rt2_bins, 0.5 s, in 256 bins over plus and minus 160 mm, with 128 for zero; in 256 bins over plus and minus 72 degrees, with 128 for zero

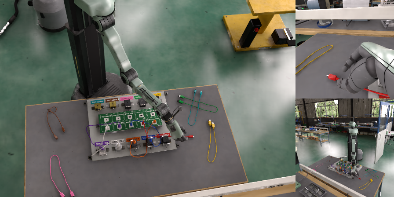R 882 -40 843, 40 47 -79, 77 -64 0, 12, tips 20 34 149, 21 78 150, 8 53 90, -14 48 79. Base. Camera 1108 -893 2754, -27 40 -87, 74 67 8

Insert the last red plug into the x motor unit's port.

0 144 147 111 128 128 126 228 128 128 128 128 128 128 128 128 128 128 128 128 128 128 128
